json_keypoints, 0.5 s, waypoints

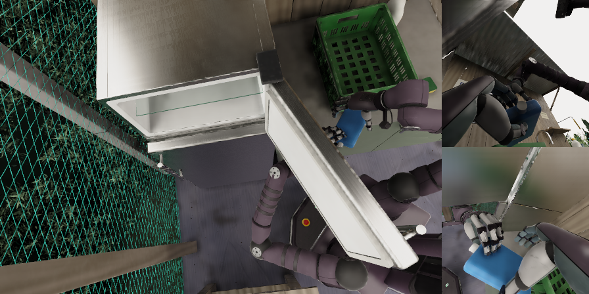R 362 -249 1130, -10 9 -99, 99 9 -9, 112, tips 15 -21 139, 21 105 141, 4 105 140, -12 106 136, -28 108 120. L 357 -188 1092, -48 -88 2, -13 4 -99, 26, tips 15 -19 139, 20 -60 140, 4 -59 140, -13 -58 137, -27 -56 120. Camera 391 266 2145, 29 -14 -95, -78 -60 -15
{"right": {"points": [374.0, -259.4, 1248.4, 296.4, -255.0, 1135.8, 427.0, -243.1, 1123.3], "thumb": [15.2, -21.4, 138.5], "index": [21.0, 105.3, 140.6], "middle": [4.0, 105.3, 140.5], "ring": [-12.5, 106.2, 135.9], "little": [-28.0, 107.8, 119.7]}, "left": {"points": [414.5, -82.8, 1089.1, 354.3, -187.3, 1069.1, 360.2, -189.3, 1114.5], "thumb": [15.1, -18.8, 139.5], "index": [20.2, -59.9, 140.4], "middle": [3.8, -59.3, 140.3], "ring": [-12.7, -58.3, 136.8], "little": [-27.3, -56.1, 120.4]}}

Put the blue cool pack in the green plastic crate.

{"right": {"points": [374.8, -249.1, 1209.8, 303.1, -248.3, 1098.8, 412.9, -242.1, 1083.4], "thumb": [15.2, -9.4, 139.7], "index": [20.9, 95.5, 140.6], "middle": [4.0, 95.7, 140.5], "ring": [-12.4, 96.5, 135.8], "little": [-27.9, 95.7, 120.8]}, "left": {"points": [414.5, -82.6, 1089.2, 355.4, -187.5, 1077.5, 359.3, -188.6, 1107.7], "thumb": [15.3, -57.8, 126.4], "index": [19.3, -39.7, 131.0], "middle": [4.5, -47.4, 134.9], "ring": [-12.1, -54.3, 135.5], "little": [-27.8, -54.5, 119.7]}}
